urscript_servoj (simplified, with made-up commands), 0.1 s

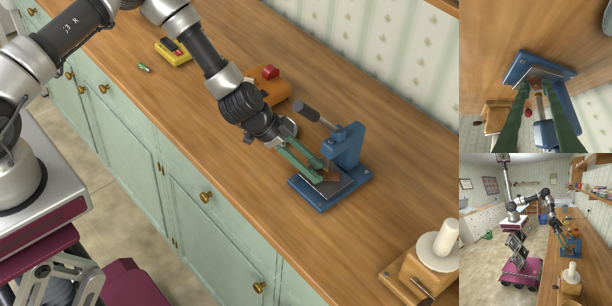R joints -17 73 -50 104 147 21 -87, 639 -283 50, 45 -50 -73, 74 67 0, 26. Torso joints 338. Camera -10 -835 1062, 39 54 -75, 79 -61 -3
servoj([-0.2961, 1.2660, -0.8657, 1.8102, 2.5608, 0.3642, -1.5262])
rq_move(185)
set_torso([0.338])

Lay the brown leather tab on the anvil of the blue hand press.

servoj([-0.2921, 1.2746, -0.8643, 1.7996, 2.5619, 0.3619, -1.5226])
rq_move(140)
